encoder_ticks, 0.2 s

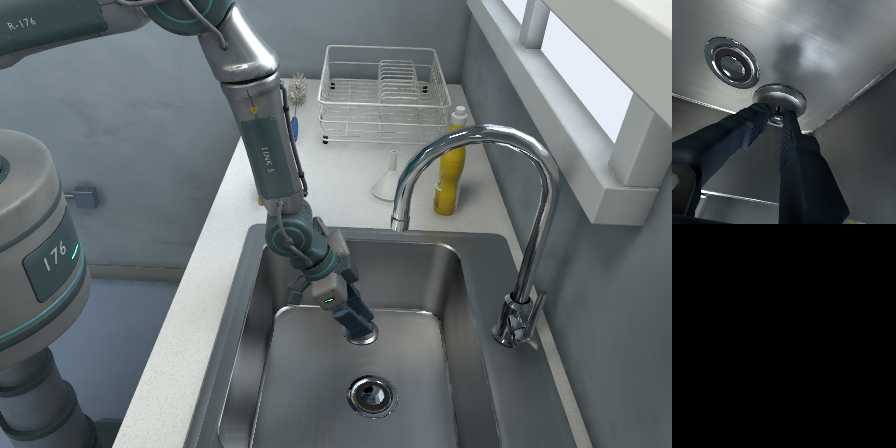R joints -4 69 100 -1 -21 1, 662 48 832, 52 4 -86, -8 100 0, 19. Torso joints 377. Camera 632 -647 1554, -3 81 -59, 100 5 2
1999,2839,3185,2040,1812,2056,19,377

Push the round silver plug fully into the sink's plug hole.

2001,2851,3193,2040,1795,2056,0,377
